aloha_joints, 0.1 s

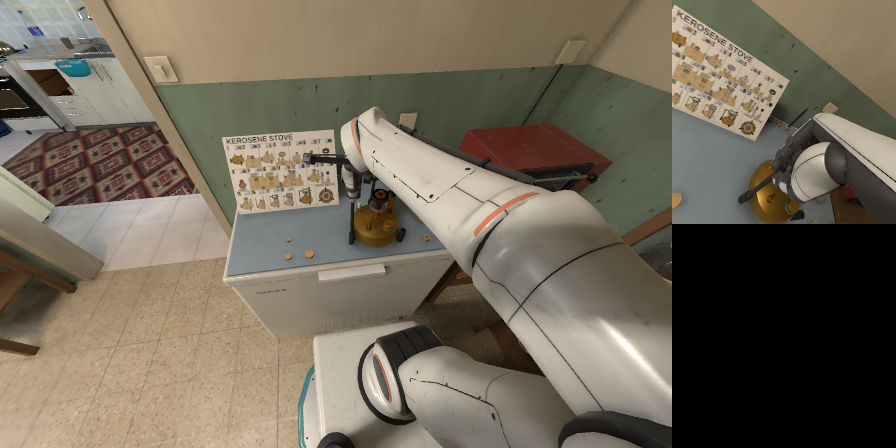R joints -7 -24 128 -33 47 21, 500 25 256, 3 -1 -100, 97 -24 4, 0, tips 21 54 176, 34 75 179, 8 70 177, -15 61 80, -31 60 73. Torso joints 495. Base. Head -8 50. Camera 17 146 708, 64 -9 -77, -14 -99 0
[-0.131, -0.420, 2.238, -0.580, 0.825, 0.360, 0.00, 0.021, 0.054, 0.176, 0.034, 0.075, 0.179, 0.008, 0.070, 0.177, -0.015, 0.061, 0.080, -0.031, 0.060, 0.073, 0.495, 0.000, 0.000, 0.000, -0.141, 0.872]

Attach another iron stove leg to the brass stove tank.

[-0.124, -0.418, 2.250, -0.570, 0.806, 0.362, 0.00, 0.022, 0.063, 0.173, 0.032, 0.068, 0.176, 0.008, 0.068, 0.176, -0.015, 0.062, 0.079, -0.031, 0.060, 0.073, 0.496, 0.000, 0.000, 0.000, -0.141, 0.872]
